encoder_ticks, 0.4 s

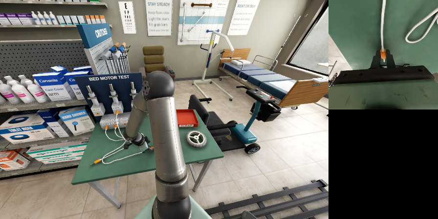R joints 38 30 32 134 -62 46 157, 364 -144 25, -15 -38 -91, 93 -36 0, 14. Torso joints 531. Base. Camera -7 89 704, 55 -55 -62, -71 -71 0
2480,2394,2415,3568,1346,2570,3832,14,531,0,0,2048

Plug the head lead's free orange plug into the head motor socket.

2452,2376,2482,3483,1422,2649,3714,0,531,0,0,2048
